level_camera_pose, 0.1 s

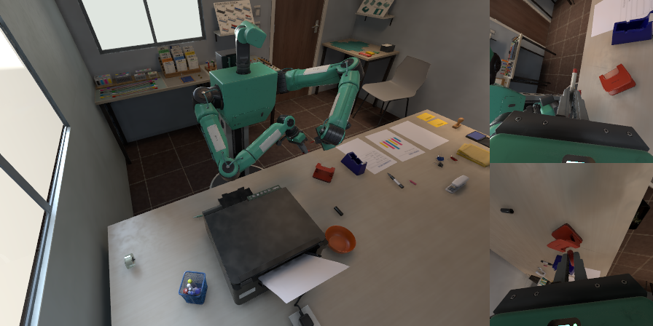R 309 772 958, 56 82 -10, -43 39 81, 10. L 357 654 901, 8 65 76, 32 70 -64, 8. Base. Camera 927, -1 67 75, 100 2 0
R577693490556582490457539581010 L589664475508565576532570436008 B500500500

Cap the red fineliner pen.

R570684480562575477461554575000 L586664473508565576532570436008
